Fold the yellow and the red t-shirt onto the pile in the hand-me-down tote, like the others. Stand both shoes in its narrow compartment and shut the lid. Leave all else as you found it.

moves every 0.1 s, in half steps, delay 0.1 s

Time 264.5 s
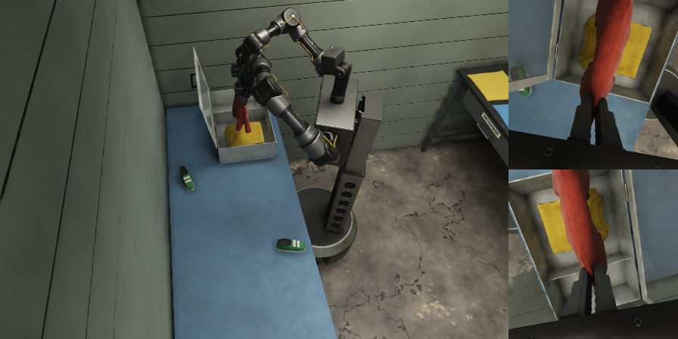C553 R482845648487599492402486485006e543771688 L487845616485599503598514515007e513767553

R468512503 L468512503
R456516504500502504500 L454516503500502504500
R447520504499502506500 L447522504499502506500
R444524503499502506500 L446524503499500506500
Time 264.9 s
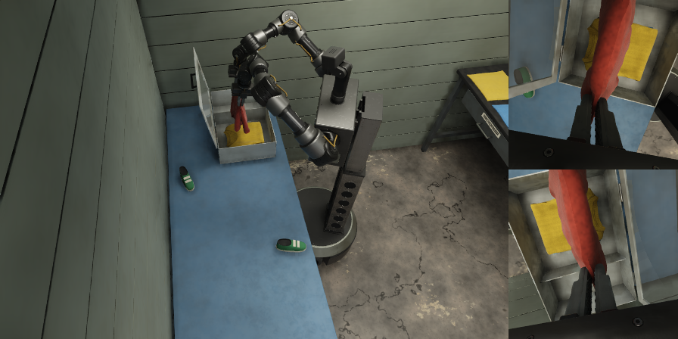C553 R475847649485599492402484485006e539774686 L480847617484599503598516515007e512770556

R446526502499502506500 L448526502499500506500
R452528500501500507500 L453528502499500506500
R458530496501500507500 L457530498499500506500
R462532496 L462532496499502506500
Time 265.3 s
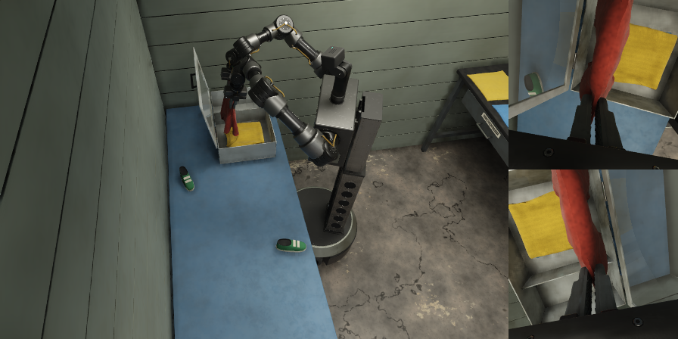C553 R465853649481598492403480485006e534779682 L470853617480598502597520515007e509775559

R465536495498502504500 L463536494
R467538496498500504500 L465538495498500504500
R469540496500500504500 L469540495498500504500
R475540497500500504500 L477540498500500504500
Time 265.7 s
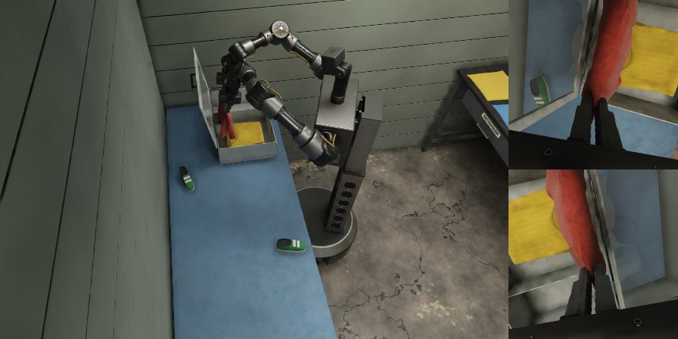C553 R458860648479597491404478486006e529785680 L462860616477597501596522514007e506781560

R486540498 L484538497e489518499
R493536497498502504500 L493538497
R499536497e494516508 L500538500
R502536501 L504536502
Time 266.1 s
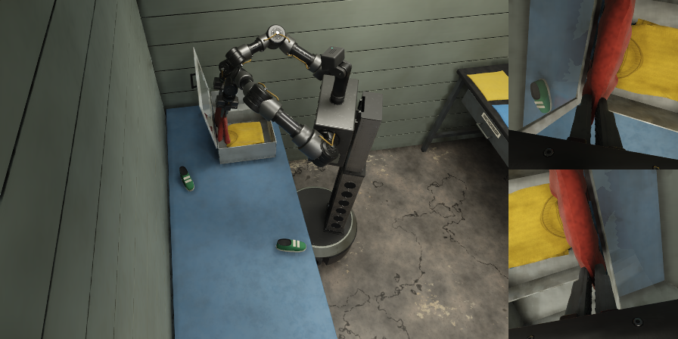C553 R455868648477597491404476486006e527789680 L459868616476597502596524515007e504785560

R504534502 L504532500
R506530501 L504528500499500502500
R509518500501500503500 L509520500500500504500
R514512502499500506500 L517514501499502506500
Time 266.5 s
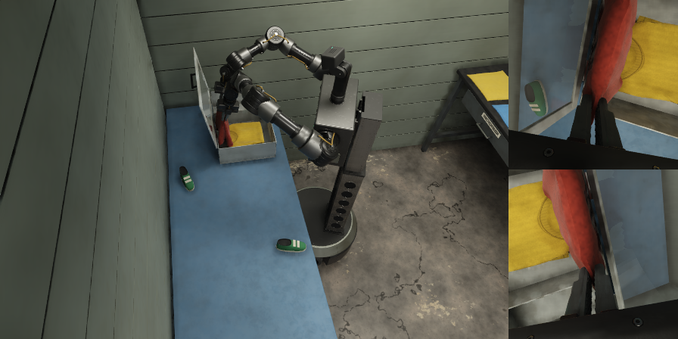C553 R455874648477597491404476486006e526792682 L460874616475597501596524515007e502788561

R524508505498500508500 L525506503499500506500
R535506505498500508500 L532504506498500508500
R541504506499500506500 L541506508498500508500
R543504507497500505500 L543506507
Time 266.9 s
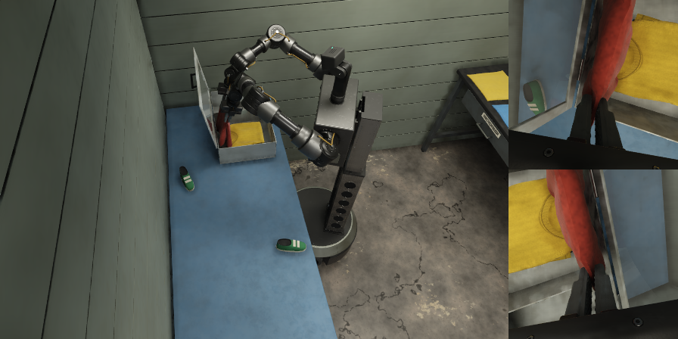C553 R460876649472595491405471486006e530792690 L465876617470596501595529514007e503787561

R543506507497500505500 L544506505497500505500
R541506506498500508500 L541506506498500508500
R540508505499500506500 L541508506
R537510506499500506500e519498526 L537510506499500506500e513494515
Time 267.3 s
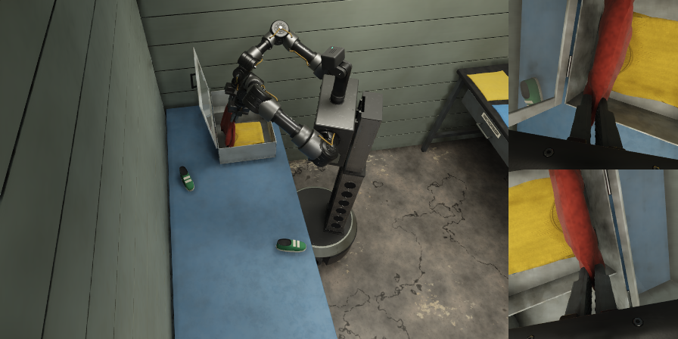C553 R469877650467594490407466486006e534792698 L474878618466594500593534514007e504786563

R533512504 L533512504
R533514504498500504500 L531514504497500505500
R531516504497500505500 L531516504
R531518504499500506500 L533520504497502505500
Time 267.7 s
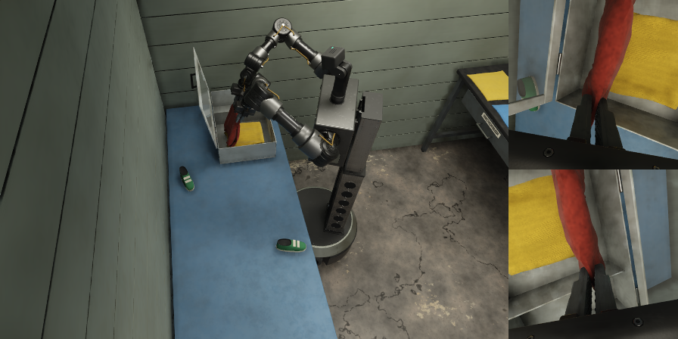C553 R476880651464593489408463486006e538793703 L480880619463593500592537514007e506786566

R531520504499500506500 L533520504499502506500
R531520505 L531520505499500506500
R529520504498500504500 L527518504500500504500
R525518503500500504500 L525518503498500504500
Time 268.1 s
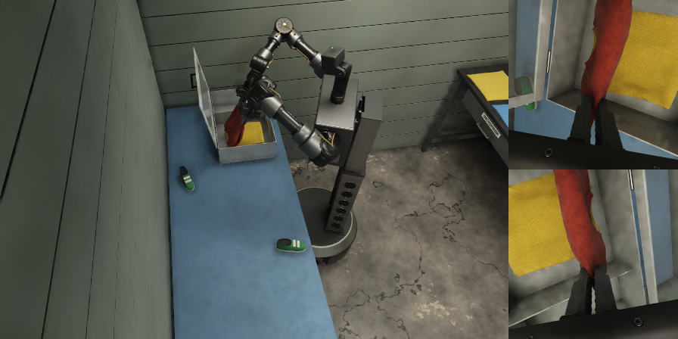C553 R482884652461591489409460487006e540795707 L487884620459591499590540513007e508788570

R519516502 L519514502
R513510501499500502500 L513510501499500502500
L504504500
hold
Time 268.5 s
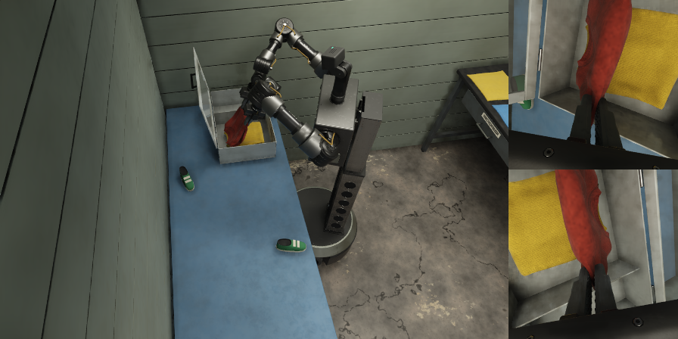C553 R485887652459591488410458487006e541797709 L490887620458591499590542513007e509789572

hold
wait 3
R503502499 L504502500
R506506501 L507506499
R513512501 L513512500
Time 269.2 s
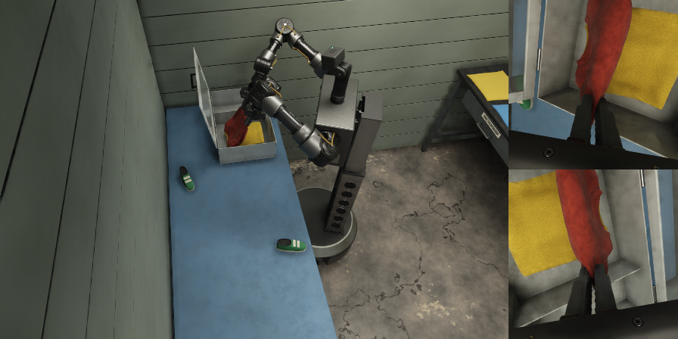C553 R486887652459591488410458487006e541798709 L490887620458591499590542513007e509789573

R519516502501500498500 L517516501501500498500
R523522502e498504499 L523522502
R524526500501500498500 L525524503501500498500
R524526500501500498500 L525526503501500498500
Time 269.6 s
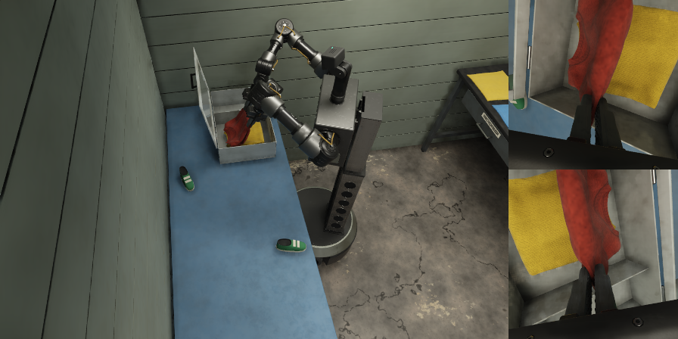C553 R489891652460591489410459486006e541799709 L494891620459591499590541514007e509792575

R525526503 L523526502e503512512
R522526504501500498500 L522526501501500498500e503512512
R522526501500500496500 L523526502499500497500
R522528501 L523528502500500496500e492530507
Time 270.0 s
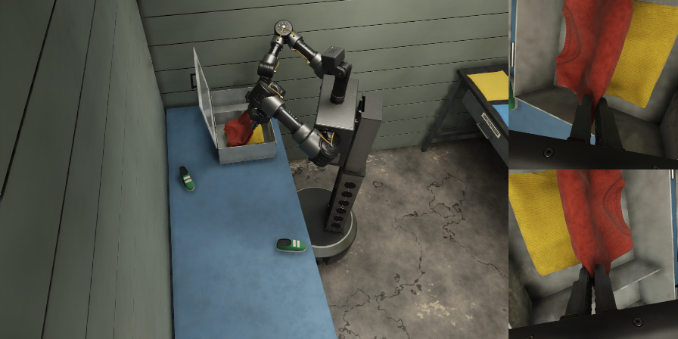C553 R494897653462592489409461486006e540802710 L499897621460592499591539514007e509795577

R521528503 L521528503e484540501
R521530503502500496500 L519530502502500496500
R519528502501500494500 L519528502501500494500
R521530503502500492500 L519530502502500492500
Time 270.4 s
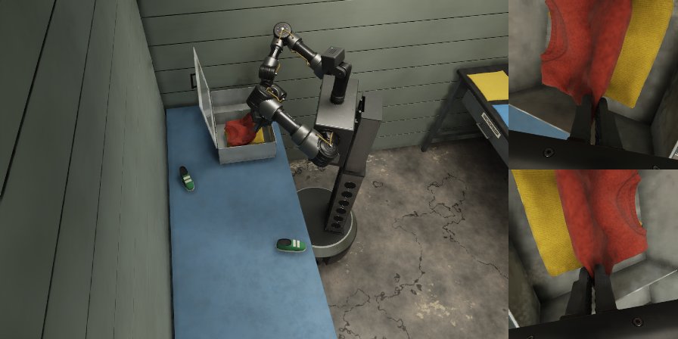C553 R498902653465593489408464486006e539806711 L503902621463593500592536514007e507802578

R521530503502500492500 L519530502502500492500
R519530502502500490500 L519532502502500492500
R517530501502500490500 L519530502502500490500
R514528502502500492500 L517530501502500490500
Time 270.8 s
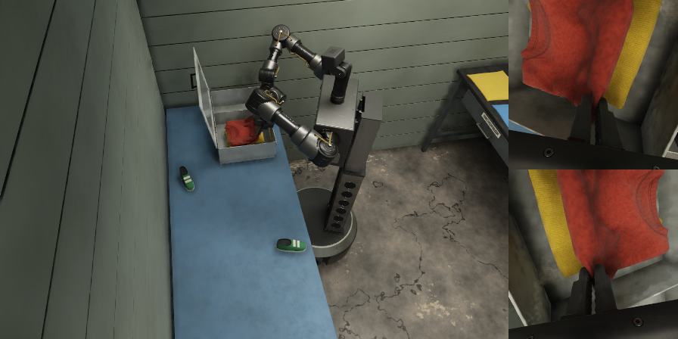C553 R502908654471595491406470485006e538809710 L507909622469595501594531515007e505807578

R515526500502500492500 L515526500502500492500
R513520501 L511520501
R508512502500502496500 L508512502502502496500e493518497
R504506502 Le492514494
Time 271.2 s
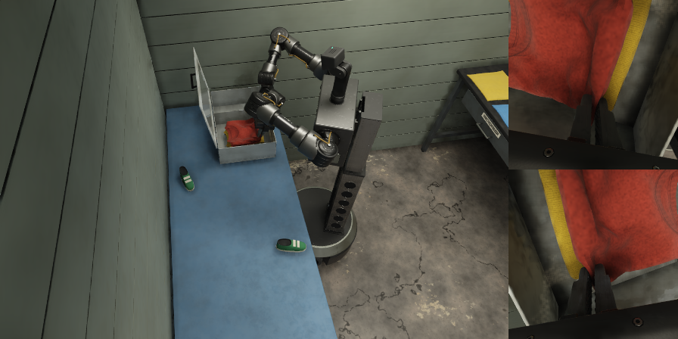C553 R504913654475596491405473486006e537812710 L509913622473596502595527515007e504811578

hold
hold
R501500498
hold
hold
